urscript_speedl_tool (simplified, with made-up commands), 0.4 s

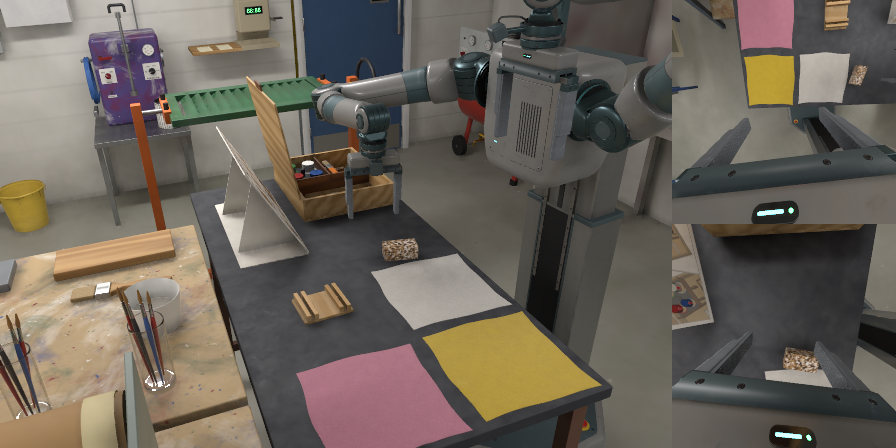R 75 682 1347, 0 100 1, 99 0 16, 115. L 331 350 951, 0 100 0, -45 0 89, 128. Base. Camera 791, -2 47 88, 100 4 0

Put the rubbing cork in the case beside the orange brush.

right: speedl(in_tool([-0.130, 0.093, 0.074, 0.00, -0.01, 0.06]), a=5)
right: rq_move(26)
left: speedl(in_tool([0.000, -0.002, 0.000, 0.00, 0.00, 0.00]), a=5)
left: rq_move(0)
set_base([0.000, 0.000, 0.000])
